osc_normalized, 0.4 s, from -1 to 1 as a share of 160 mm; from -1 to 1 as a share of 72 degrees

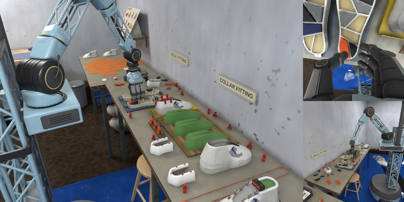R 573 302 85, 0 0 -100, 3 -100 0, 31, tips 0 -28 176, 30 26 178, 0 26 178, -30 26 178. Base. Camera 66 -983 717, 39 81 -44, 89 -45 -3

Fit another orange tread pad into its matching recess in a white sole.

[-0.018, -0.088, 0.124, 0.000, 0.000, 0.000, 0.59, 0.000, 0.000, 0.000, 0.000, 0.000, 0.000, 0.000, 0.000, 0.000, 0.000, 0.000, 0.000, 0.000, 0.000, 0.000]
